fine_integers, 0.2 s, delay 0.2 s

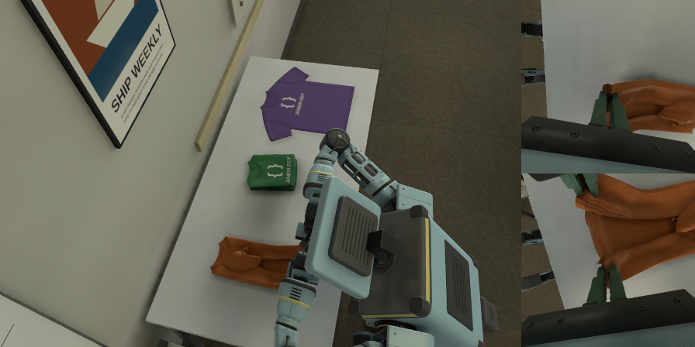R 400 -91 110, 10 24 -97, 99 -6 9, 7. L 406 35 108, 8 -4 -100, 99 -7 8, 7. Base. Camera 298 553 1638, 19 -52 -83, -98 -19 -10
39975,-9124,10972,-21886,-20731,-3659,708,40569,3473,10849,22396,20815,510,733,0,0,0

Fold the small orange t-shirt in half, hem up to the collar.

40517,-9179,15880,-22006,-20941,-3995,698,41197,3390,15598,22215,20657,870,633,-2,-4,0
